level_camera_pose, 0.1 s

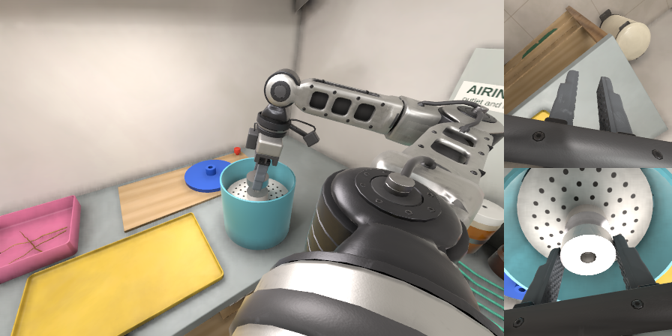R 14 291 402, -21 98 1, -5 0 -100, 53. L -456 222 -154, -23 97 7, -93 -24 28, 22. Base. Head -62 33. Camera 1309, 0 55 83, 100 0 0
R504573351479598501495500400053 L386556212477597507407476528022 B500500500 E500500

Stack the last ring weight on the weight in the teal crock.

R504576351479598501495500400043
